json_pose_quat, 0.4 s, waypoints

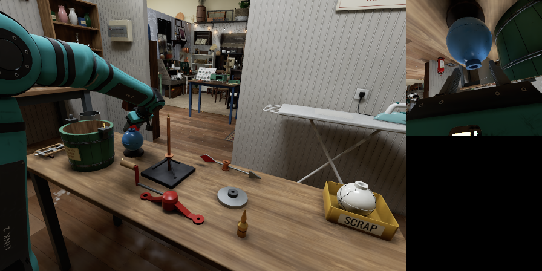R 544 518 142, -18 68 -71, -97 -26 0, 65. Camera 206 -389 471, 62 69 -36, 76 -65 5
{"arm": {"position": [0.544, 0.518, 0.142], "rotation": [0.229, -0.733, 0.565, 0.302], "gripper": 0.065}}

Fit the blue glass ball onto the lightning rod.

{"arm": {"position": [0.544, 0.520, 0.141], "rotation": [0.232, -0.734, 0.564, 0.300], "gripper": 0.025}}
